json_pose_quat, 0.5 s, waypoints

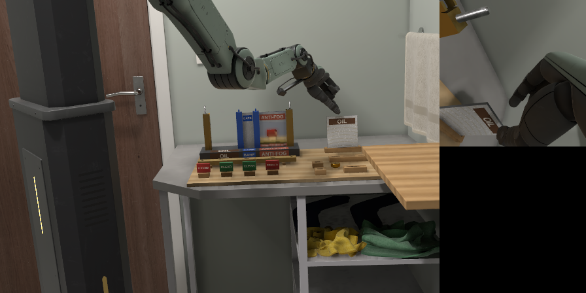R 850 256 162, 52 -37 -77, 67 73 10, 20, tips 19 28 148, 20 83 150, 8 52 90, -13 48 80. Base. Camera -390 -937 444, 53 82 -23, 83 -56 -7
{"arm": {"position": [0.850, 0.256, 0.162], "rotation": [0.328, 0.356, 0.872, -0.076], "gripper": 0.020, "thumb": [0.019, 0.028, 0.148], "index": [0.020, 0.083, 0.150], "middle": [0.008, 0.052, 0.090], "ring": [-0.013, 0.048, 0.080]}, "base": [0.000, 0.000, 0.000]}

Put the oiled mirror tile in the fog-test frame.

{"arm": {"position": [0.860, 0.249, 0.138], "rotation": [0.326, 0.356, 0.873, -0.073], "gripper": 0.011, "thumb": [0.019, 0.035, 0.148], "index": [0.020, 0.075, 0.150], "middle": [0.008, 0.052, 0.089]}, "base": [0.001, 0.000, -0.001]}
